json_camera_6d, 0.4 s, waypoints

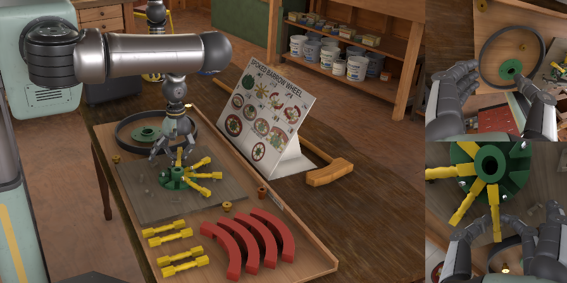R -111 46 1467, 2 87 49, -100 2 1, 12, tips 0 -16 145, 23 89 139, 0 13 146, -23 89 139. L -203 -258 1728, 3 96 27, 43 23 -87, 64, tips 0 42 145, 23 -39 147, 0 -39 147, -23 -39 147. Base. Camera 1587, 0 -87 -49
{"right": {"position": [-0.111, 0.046, 1.467], "rotation": [0.002, 0.485, -0.874, -1.000, 0.019, 0.008], "gripper": 0.012, "thumb": [0.000, -0.016, 0.145], "index": [0.023, 0.089, 0.139], "middle": [0.000, 0.013, 0.146], "ring": [-0.023, 0.089, 0.139]}, "left": {"position": [-0.203, -0.258, 1.728], "rotation": [0.900, -0.143, 0.412, 0.435, 0.231, -0.870], "gripper": 0.064, "thumb": [0.000, 0.042, 0.145], "index": [0.023, -0.039, 0.147], "middle": [0.000, -0.039, 0.147], "ring": [-0.023, -0.039, 0.147]}, "base": [0.000, 0.000, 0.000]}

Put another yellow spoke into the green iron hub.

{"right": {"position": [-0.111, 0.052, 1.469], "rotation": [0.002, 0.484, -0.875, -1.000, 0.018, 0.007], "gripper": 0.000, "thumb": [0.000, -0.012, 0.143], "index": [0.023, 0.089, 0.139], "middle": [0.000, 0.008, 0.145], "ring": [-0.023, 0.089, 0.139]}, "left": {"position": [-0.203, -0.258, 1.728], "rotation": [0.900, -0.143, 0.412, 0.435, 0.231, -0.870], "gripper": 0.064, "thumb": [0.000, 0.042, 0.145], "index": [0.023, -0.039, 0.147], "middle": [0.000, -0.039, 0.147], "ring": [-0.023, -0.039, 0.147]}, "base": [0.000, 0.000, 0.000]}
